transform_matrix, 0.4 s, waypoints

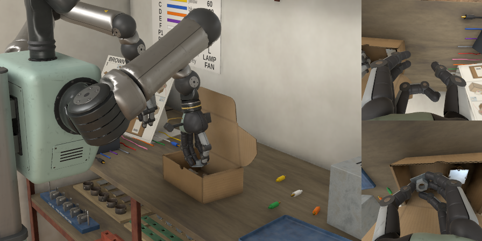R 516 -21 957, 3 -22 -98, 9 97 -21, 26, tips 0 -21 144, 23 16 148, 0 23 147, -23 -2 142. L 474 213 1036, 15 -1 -99, 7 100 0, 44, tips 0 30 147, 23 -31 146, 0 -31 147, -23 23 93. Base. Camera -498 -1326 1591, 56 77 -30, 81 -59 -1
right matrix: -0.995 0.088 0.035 0.516 0.079 0.973 -0.216 -0.021 -0.053 -0.212 -0.976 0.957; gripper: 0.026; thumb: 0.000 -0.021 0.144; index: 0.023 0.016 0.148; middle: 0.000 0.023 0.147; ring: -0.023 -0.002 0.142
left matrix: -0.986 0.068 0.153 0.474 0.067 0.998 -0.012 0.213 -0.153 -0.001 -0.988 1.036; gripper: 0.044; thumb: 0.000 0.030 0.147; index: 0.023 -0.031 0.146; middle: 0.000 -0.031 0.147; ring: -0.023 0.023 0.093
base: 0.000 0.000 0.000

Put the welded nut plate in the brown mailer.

right matrix: -0.995 0.089 0.037 0.523 0.079 0.974 -0.213 -0.030 -0.055 -0.209 -0.976 0.897; gripper: 0.011; thumb: 0.000 -0.002 0.137; index: 0.023 0.002 0.142; middle: 0.000 0.011 0.143; ring: -0.023 -0.001 0.143
left matrix: -0.986 0.068 0.152 0.474 0.067 0.998 -0.011 0.213 -0.153 -0.001 -0.988 1.036
